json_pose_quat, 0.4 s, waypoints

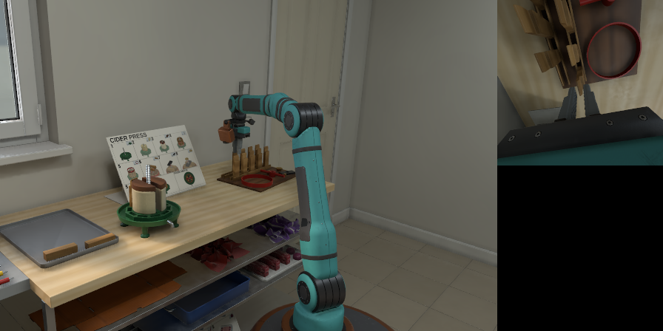R 773 -217 154, 0 1 -100, -98 -20 0, 14. Base. Camera -734 1117 671, 70 -66 -28, -68 -74 4
{"arm": {"position": [0.773, -0.217, 0.154], "rotation": [0.004, -0.776, 0.631, 0.002], "gripper": 0.014}, "base": [0.000, 0.000, 0.000]}

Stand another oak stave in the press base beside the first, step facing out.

{"arm": {"position": [0.772, -0.215, 0.154]}}
